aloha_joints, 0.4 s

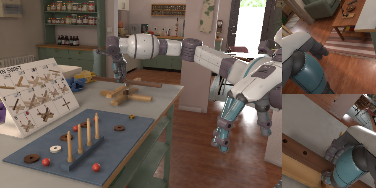R joints 48 101 -14 74 66 -110 112, 447 -948 965, -4 0 -100, -73 -68 3, 23, tips 22 38 153, 34 81 154, 10 82 154. L joints 145 54 -75 132 82 -97 77, 585 138 1089, 0 0 -100, -100 0 0, 119, tips 21 14 152, 30 -130 154, 6 -130 154. Torso joints 274. Base. Camera 1025 494 1331, -43 -86 -28, -90 44 3
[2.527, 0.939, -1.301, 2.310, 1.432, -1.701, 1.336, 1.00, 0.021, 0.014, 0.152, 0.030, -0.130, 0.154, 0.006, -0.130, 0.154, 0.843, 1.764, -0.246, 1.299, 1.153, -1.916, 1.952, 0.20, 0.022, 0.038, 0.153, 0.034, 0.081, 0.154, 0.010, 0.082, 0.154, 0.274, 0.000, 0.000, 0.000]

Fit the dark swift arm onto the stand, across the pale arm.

[2.528, 0.940, -1.300, 2.310, 1.433, -1.702, 1.336, 1.00, 0.021, 0.014, 0.152, 0.030, -0.130, 0.154, 0.006, -0.130, 0.154, 0.823, 1.781, -0.270, 1.306, 1.189, -1.883, 1.974, 0.07, 0.027, 0.073, 0.139, 0.032, 0.064, 0.149, 0.008, 0.063, 0.146, 0.273, 0.000, 0.000, 0.000]
